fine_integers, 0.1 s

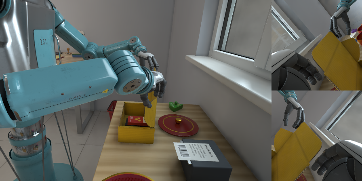R 515 -246 926, 27 37 -89, 64 62 45, 36, tips 15 23 124, 21 73 125, 4 74 125. L 571 42 927, 12 -44 -89, -37 81 -45, 34, tips 15 -23 124, 21 -72 125, 5 -73 125. Base. Camera 377 -707 1134, 16 92 -35, 99 -15 4
51540,-24577,92590,11229,27301,6908,3576,1535,2265,12375,2115,7267,12501,387,7415,12482,57091,4189,92683,-6191,29672,-7255,3441,1539,-2321,12371,2094,-7183,12497,458,-7340,12485,0,0,0

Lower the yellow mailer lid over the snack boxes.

52282,-24508,91539,13465,27107,8286,2418,1535,2465,12375,2115,7067,12501,387,7315,12482,57599,3792,91637,-8507,30008,-8477,2459,1539,-2121,12471,2094,-7283,12597,458,-7240,12585,-4,5,0
